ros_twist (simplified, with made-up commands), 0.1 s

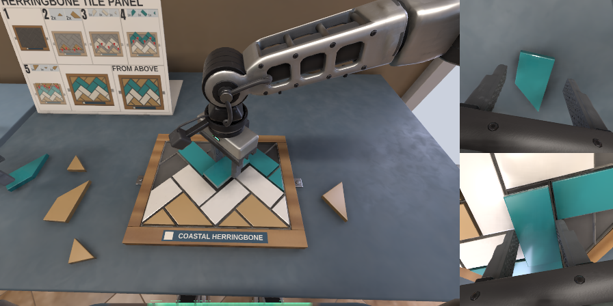R 354 6 50, 0 1 -100, 72 69 0, 47. L 344 506 48, -1 0 -100, 67 74 0, 71. Base. Head 0 53. Camera 114 0 405, 61 0 -80, 0 -100 0

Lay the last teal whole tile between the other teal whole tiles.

right_twist: {linear: {x: 0.002, y: 0.010, z: -0.028}, angular: {x: 0.00, y: 0.00, z: 0.00}}
right_gripper: {position: 0.037}
left_twist: {linear: {x: 0.020, y: -0.030, z: -0.039}, angular: {x: 0.00, y: 0.00, z: 0.00}}
left_gripper: {position: 0.071}
cmd_vel: {linear: {x: 0.000, y: 0.000}, angular: {z: 0.00}}
head: {pan: 0.00, tilt: 0.00}
